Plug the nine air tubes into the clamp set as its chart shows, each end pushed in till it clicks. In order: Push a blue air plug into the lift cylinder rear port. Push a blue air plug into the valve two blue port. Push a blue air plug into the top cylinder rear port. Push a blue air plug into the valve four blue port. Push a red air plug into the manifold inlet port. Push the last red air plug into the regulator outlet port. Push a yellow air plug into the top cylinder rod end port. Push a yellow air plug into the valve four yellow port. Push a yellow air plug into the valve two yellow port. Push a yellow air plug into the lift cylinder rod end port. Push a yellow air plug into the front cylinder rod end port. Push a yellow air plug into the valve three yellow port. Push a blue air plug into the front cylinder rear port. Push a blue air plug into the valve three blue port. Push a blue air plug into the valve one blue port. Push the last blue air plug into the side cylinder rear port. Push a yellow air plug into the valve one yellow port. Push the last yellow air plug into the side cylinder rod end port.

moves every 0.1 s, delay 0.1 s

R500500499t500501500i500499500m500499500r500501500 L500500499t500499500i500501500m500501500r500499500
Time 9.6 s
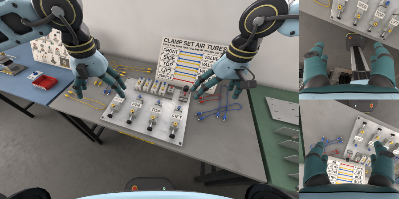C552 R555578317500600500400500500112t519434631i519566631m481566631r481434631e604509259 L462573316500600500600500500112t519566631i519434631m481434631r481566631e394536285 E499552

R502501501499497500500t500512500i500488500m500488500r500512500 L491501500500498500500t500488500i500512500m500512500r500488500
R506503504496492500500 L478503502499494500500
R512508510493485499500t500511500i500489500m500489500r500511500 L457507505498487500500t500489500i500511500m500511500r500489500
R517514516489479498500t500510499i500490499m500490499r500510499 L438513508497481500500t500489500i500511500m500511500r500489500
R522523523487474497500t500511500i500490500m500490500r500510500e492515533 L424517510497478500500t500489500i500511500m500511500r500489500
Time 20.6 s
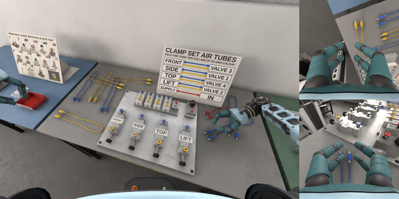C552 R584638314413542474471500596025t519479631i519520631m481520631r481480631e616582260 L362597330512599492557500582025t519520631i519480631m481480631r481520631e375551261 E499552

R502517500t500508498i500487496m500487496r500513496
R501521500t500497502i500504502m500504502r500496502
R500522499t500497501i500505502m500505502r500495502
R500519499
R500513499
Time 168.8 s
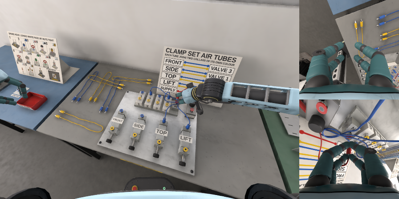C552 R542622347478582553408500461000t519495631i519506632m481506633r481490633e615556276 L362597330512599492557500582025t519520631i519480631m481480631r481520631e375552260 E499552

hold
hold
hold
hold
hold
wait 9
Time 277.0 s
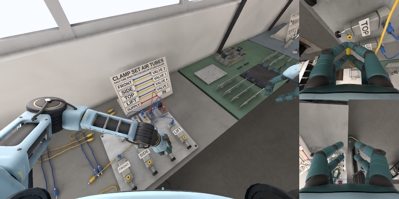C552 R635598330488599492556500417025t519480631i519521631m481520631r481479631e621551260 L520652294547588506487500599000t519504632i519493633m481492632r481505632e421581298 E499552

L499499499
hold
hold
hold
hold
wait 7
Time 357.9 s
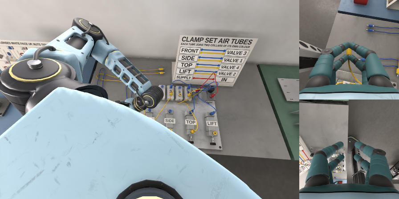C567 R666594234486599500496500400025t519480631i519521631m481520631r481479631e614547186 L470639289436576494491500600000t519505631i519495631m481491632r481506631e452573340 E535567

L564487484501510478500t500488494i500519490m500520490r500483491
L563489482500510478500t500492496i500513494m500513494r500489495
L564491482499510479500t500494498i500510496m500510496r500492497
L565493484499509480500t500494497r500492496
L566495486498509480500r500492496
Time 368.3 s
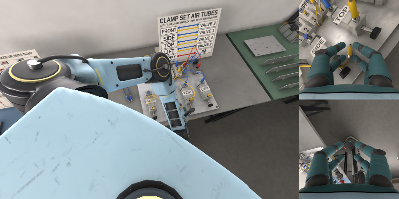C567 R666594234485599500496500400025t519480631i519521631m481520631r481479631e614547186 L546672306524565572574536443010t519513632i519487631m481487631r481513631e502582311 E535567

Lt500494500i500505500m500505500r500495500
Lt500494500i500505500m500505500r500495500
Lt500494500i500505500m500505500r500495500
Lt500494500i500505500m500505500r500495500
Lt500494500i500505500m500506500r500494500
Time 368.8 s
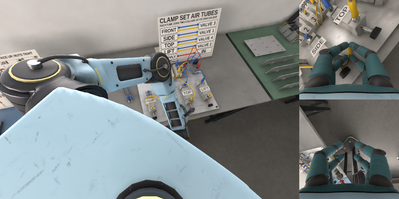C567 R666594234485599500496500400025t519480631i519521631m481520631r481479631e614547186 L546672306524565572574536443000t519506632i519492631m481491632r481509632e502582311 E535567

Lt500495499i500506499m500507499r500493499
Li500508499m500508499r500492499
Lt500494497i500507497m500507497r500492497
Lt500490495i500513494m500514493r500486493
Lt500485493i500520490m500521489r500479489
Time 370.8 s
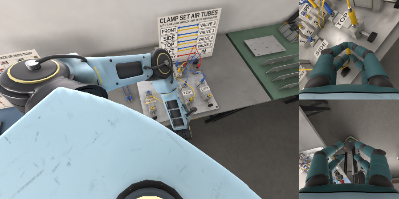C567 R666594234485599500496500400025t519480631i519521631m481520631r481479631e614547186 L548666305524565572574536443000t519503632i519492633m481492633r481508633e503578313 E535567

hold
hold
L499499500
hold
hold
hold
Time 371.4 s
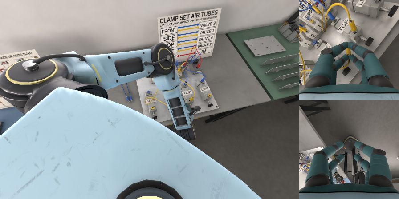C567 R666594234485599500496500400025t519480631i519521631m481520631r481479631e614547186 L549663305524565572574536443000t519503632i519492633m481492633r481508633e503577314 E535567

hold
hold
hold
hold
hold
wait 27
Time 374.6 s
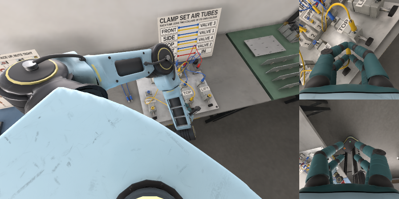C567 R666594234485599500496500400025t519480631i519521631m481520631r481479631e614547186 L549663305524565572574536443000t519503632i519492633m481492633r481508633e503577314 E535567

hold
hold
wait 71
L498493501
L498485502
L494470504501496499500
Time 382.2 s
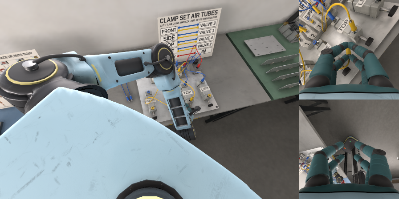C567 R666594234485599500496500400025t519480631i519521631m481520631r481479631e614547186 L549662305524565572574536443000t519503632i519492633m481492633r481508633e503575314 E535567

L490459507502490498500
L487459509503483497500
L486465509504478497500
L485474508504475496500
L484479508505474496500e502499498
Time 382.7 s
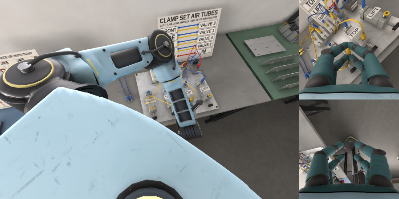C567 R666594234485599500496500400025t519480631i519521631m481520631r481479631e614547186 L545647308513563577584534458000t519503632i519492633m481492633r481508633e502570319 E535567

L482482507505473496500e504496497
L479483507505473496500e506493496
L477484506505473496500e505491498
L475485507505473496500e504489500
L473486507505473497500e504485501
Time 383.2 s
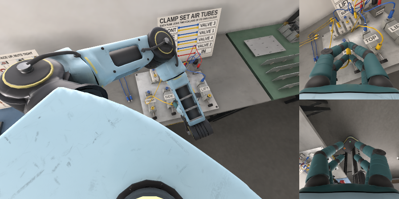C567 R666594234485599500496500400025t519480631i519521631m481520631r481479631e614547186 L538641311489559580595530490000t519503632i519492633m481492633r481507633e503568318 E535567

L471487507504473497500e503484502
L469489506504473496500t500488494i500519491m500518491r500483491e503481502
L467490505504473496500t500492496i500512494m500512494r500489494e502479503
L466491504504473496500e500480504
L464492504504473497500i500513494e498480506
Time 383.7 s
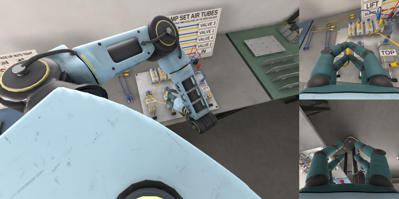C567 R666594234485599500496500400025t519480631i519521631m481520631r481479631e614547186 L524635314461555574592524531000t519503632i519492633m481493632r481506632e504559320 E535567

L462494504504473496500m500512495r500488495e495481508
L460495503504472496500e492484510
L458496502504472496500e488487513
L457497502504472497500e483493516
L456499501504473497500e477496520
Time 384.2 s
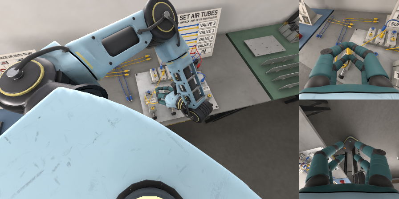C567 R666594234485599500496500400025t519480631i519521631m481520631r481479631e614547186 L510633315441555559577517561000t519503632i519492633m481493632r481507632e501553324 E535567

L455499500504473496500e472500522
L454501499504473496500e468500523
L453502499504473496500
L453503498504472497500
L452504497504473497500e455504522
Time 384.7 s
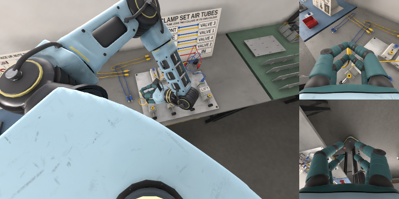C567 R666594234485599500496500400025t519480631i519521631m481520631r481479631e614547186 L492633315426556537550508586000t519503632i519492633m481493632r481507632e489552333 E535567

L449506496504473496500e450502521
L445507495504474496500
L440509494503477497500
L437510492503482498500e438508511
L435512490502489499500e432518506
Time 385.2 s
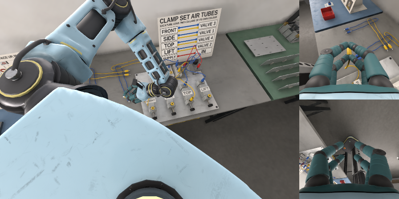C567 R666594234485599500496500400025t519480631i519521631m481520631r481479631e614547186 L468636313420559509512501599000t519503632i519492633m481493632r481507632e464552342 E535567

L435514489e431524500
L441514489500498500500e435524494
L450513490e444521490
L463510492e455517489
L473507494e466512490
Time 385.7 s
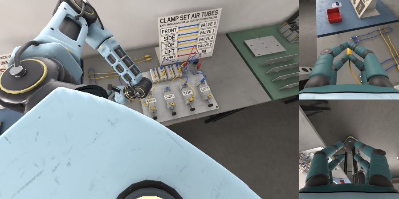C567 R666594234485599500496500400025t519480631i519521631m481520631r481479631e614547186 L446641310420560504505500600000t519503632i519492633m481493632r481507632e442560342 E535567

L484504497e480508493
hold
hold
hold
L499500499
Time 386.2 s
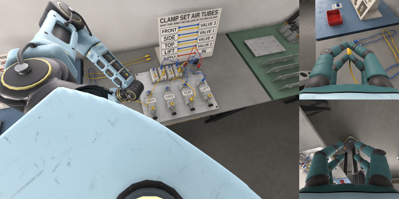C567 R666594234485599500496500400025t519480631i519521631m481520631r481479631e614547186 L439643309420560504505500600000t519503632i519492633m481493632r481507632e433563339 E535567

hold
hold
hold
hold
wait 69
L495498500500498500500
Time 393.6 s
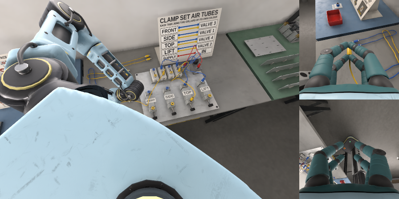C567 R666594234485599500496500400025t519480631i519521631m481520631r481479631e614547186 L439643309420560504505500600000t519503632i519492633m481493632r481507632e433563339 E535567

L490497500500495500500e483498494
L486494500500488499500e469495488
L484493500500482499500e460494483
L484492501501477497500e453492477
L484492502501475496500e453491473
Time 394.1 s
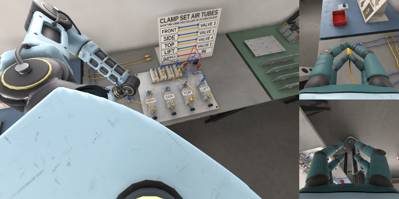C567 R666594234485599500496500400025t519480631i519521631m481520631r481479631e614547186 L435641309421561490487500599000t519503632i519492633m481493632r481507632e421561334 E535567

L486492502502475495500
L487491502502476494500
L489492503503479494500
L490492503503482495500
L491493502502485496500
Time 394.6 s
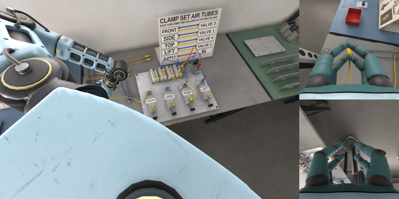C567 R666594234485599500496500400025t519480631i519521631m481520631r481479631e615547186 L431638309434568467455500589000t519503632i519492633m481493632r481507632e404556322 E535567

L492493502502486496500
L492491503503483496500
L491489504504479495500
L490487505505476495500
L490486506506475494500
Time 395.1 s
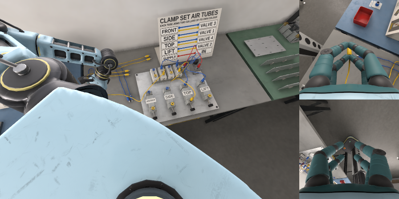C567 R666594234485599500496500400025t519480631i519521631m481520631r481479631e614547186 L428634311450574455433500574000t519503632i519492633m481493632r481507632e395554311 E535567

L490485507507475495500
L491484508507475495500
L492483508507475496500
L494483509507475496500
L494481510508476497500
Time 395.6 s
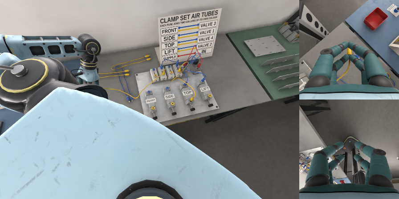C567 R666594234485599500496500400025t519480631i519521631m481520631r481479631e615547186 L426628314471581448413500549000t519503632i519492633m481493632r481507632e389552298 E535567

L495478513509477497500
Re500500501 L495470519513482496500e494492473
L495461525515487495500e497485477
L497457529514493496500e499482489
L500459529510497498500e501482502
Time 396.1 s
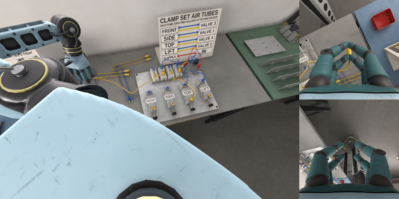C567 R666594234486599500496500400025t519480631i519521631m481520631r481479631e615547186 L424614323491591459402500522000t519503632i519492633m481493632r481507632e386548285 E535567

L503467525e502483511
L504476520e504484516
L503486512
hold
hold
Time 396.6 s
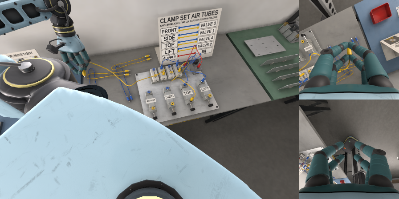C567 R666594234485599500496500400025t519480631i519521631m481520631r481479631e615547186 L426604331492593463402500521000t519503632i519492633m481493632r481507632e387543289 E535567

hold
hold
hold
hold
hold
hold
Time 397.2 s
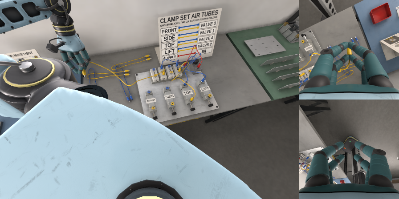C567 R666594234485599500496500400025t519480631i519521631m481520631r481479631e615547186 L426604331492593463402500522000t519503632i519492633m481493632r481507632e387543289 E535567

hold
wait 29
L500499500
L505495502
L512489506
L528480512e507500527
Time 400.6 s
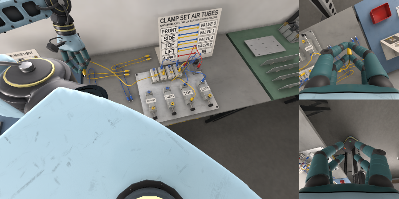C567 R666594234486599500496500400025t519480631i519521631m481520631r481479631e615547186 L427603332492593463402500522000t519503632i519492633m481493633r481507632e387543291 E535567

L543473517e512500540
L556471518501501500500e518507551
L561473516500502499500
L559478511501504499500
L552483508500505499500
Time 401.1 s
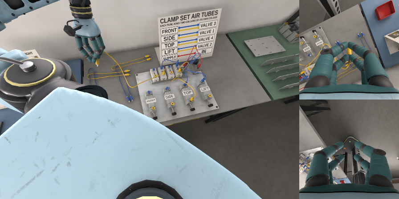C567 R666594234486599500496500400025t519480631i519521631m481520631r481479631e615547186 L446594338491593464403499523000t519503632i519492633m481493632r481507632e392545305 E535567

L543488504501506499500
L536491503501506499500
L537493502502507498500
L543493502503508498500
L554494501505511497500
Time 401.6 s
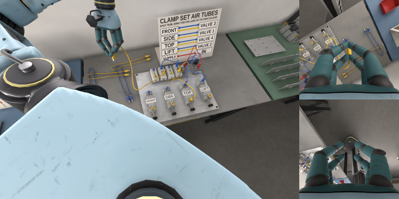C567 R666594234486599500496500400025t519480631i519521631m481520631r481479631e615547186 L464589340488593466405500532000t519503632i519492633m481493632r481507632e403550321 E535567

L563495500506513497500
L569497498507515496500e556508538
L571499497508515496500e558498534
L571502495508515495500e557489528
Re500499501 L570504494508515495500e557481521
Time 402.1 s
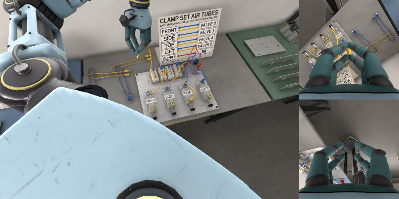C567 R666594234486599500496500400025t519480631i519521631m481520631r481479631e614546185 L491588340486596477413500550000t519503632i519492633m481493632r481507632e423553336 E535567

L569507492508515494500e556480516
L568510492508515493500
L568513492508515493500
L568516491507516492500
L567519490507516492500
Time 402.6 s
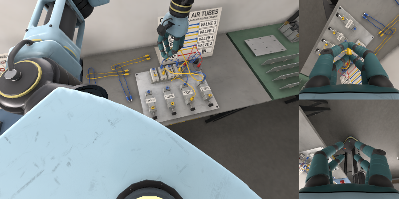C567 R666593234486599500496500400025t519480631i519521631m481520631r481479631e614546186 L523591336490599491427499569000t519503632i519492633m481493632r481507632e452546343 E535567

L566522489507516491500
L564525489507516491500
L563527488507517490500
L561531488507518490500
L560534488507519489500
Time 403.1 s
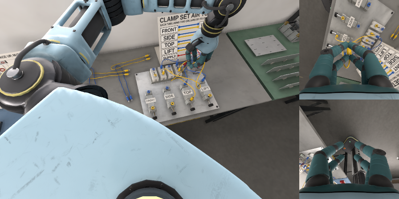C567 R666593234486599500496500400025t519480631i519521631m481520631r481479631e614546185 L551601332500600500446500584000t519503632i519492633m481494632r481506632e474550340 E535567

L558537489506520488500
L555541489506521487500
L551545489505522486500
L547549490505522485500
L542553491504520484500
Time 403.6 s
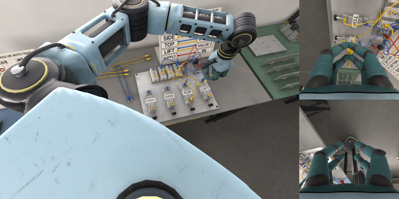C567 R666593234486599500496500400025t519480631i519521631m481520631r481479631e614546185 L574619327517598504473500596000t519503632i519492633m481494632r481506632e489558333 E535567

L536556493504516484500
L526555494503510487500
L517549496
L508539498
L503529500
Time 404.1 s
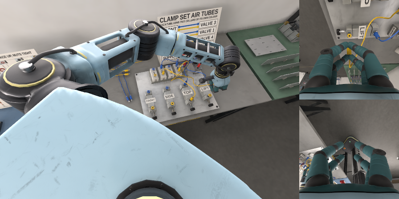C567 R666593234486599500496500400025t519480631i519521631m481520631r481479631e614546185 L586640324531595504487500599000t519503632i519492633m481494632r481506632e494570326 E535567

L499518501
L498509501
hold
hold
L498499500
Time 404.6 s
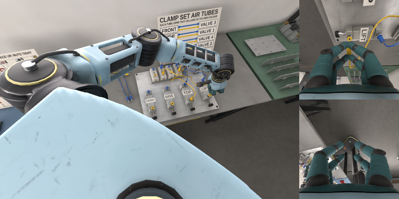C567 R666593234485599500496500400025t519480631i519521631m481520631r481479631e614546186 L587644324532595504487500599000t519503632i519492633m481494632r481506632e495572325 E535567

hold
hold
hold
L497498500
hold
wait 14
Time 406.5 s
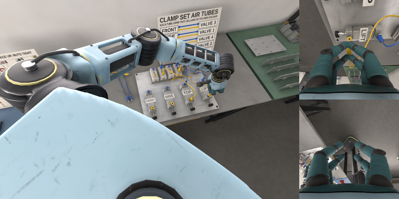C567 R666593234485599500496500400025t519480631i519521631m481520631r481479631e614546186 L587644324532595504487500599000t519503632i519492633m481494632r481506632e494572325 E535567

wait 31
L498501500
L497508500501501500500
L496517500502501500500
L496520499
L497518499501500500500
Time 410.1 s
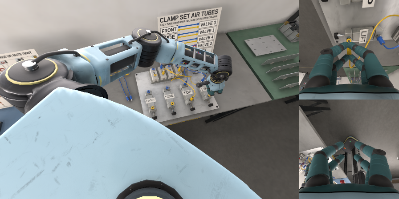C567 R666593234485599500496500400025t519480631i519521631m481520631r481479631e614546186 L586648324532595505488499599000t519503632i519492633m481494632r481506632e494573324 E535567

L497513499
L498510499
L498508500
L498507500
L498505500
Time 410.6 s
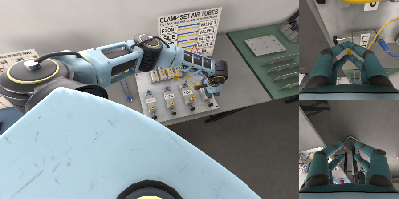C567 R666593234485599500496500400025t519480631i519521631m481520631r481479631e614546186 L586653324532595505488498599000t519503632i519492633m481494632r481506632e495576322 E535567

hold
hold
hold
hold
hold
hold
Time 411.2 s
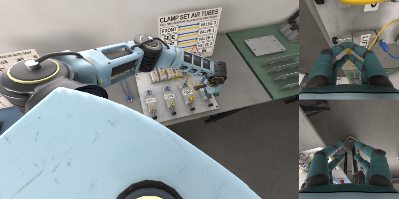C567 R666593234485599500496500400025t519480631i519521631m481520631r481479631e614546186 L586654324532594506488498599000t519503632i519492633m481494632r481506632e495577322 E535567

L498506499
L498511499
L498516499
L498516499
L498515499
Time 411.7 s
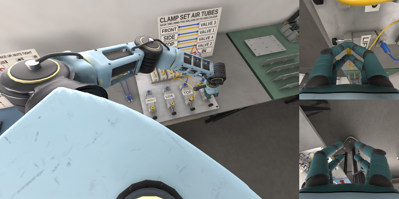C567 R666593234486599501496500400025t519480631i519521631m481520631r481479631e614546186 L586656325533594506488498599000t519503632i519492633m481494632r481506632e496578321 E535567

L498511500
L498506500
L498500500i500513494m500511495
L498499500t500497498i500508496m500506497r500494497
Lt500507499i500498498m500496499r500503499
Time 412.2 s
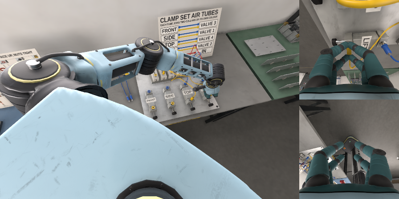C567 R666593234485599500496500400025t519480631i519521631m481520631r481479631e615546187 L587657325534594506488498599000t519503632i519492633m481494632r481507632e496578322 E535567

Lt500513499i500492498m500490499r500510499
Lt500512499i500491499m500489499r500511499
Lm500489499r500511500
Lm500495500r500505500
Lm500499500r500501500
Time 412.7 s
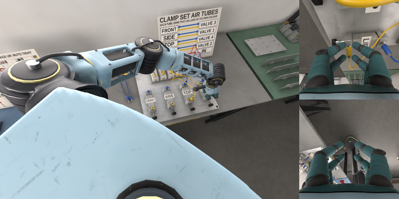C567 R666593234485599500496500400025t519480631i519521631m481520631r481479631e614546186 L586656324532595506488498599015t519516631i519485631m481484631r481516631e496578321 E535567

hold
hold
L494486499t500502500i500498500m500499500r500502500
L488472500m500498500r500502500
L473456506500503503500t500502500
L457450513499507507500t500503500i500498500m500497500r500502500
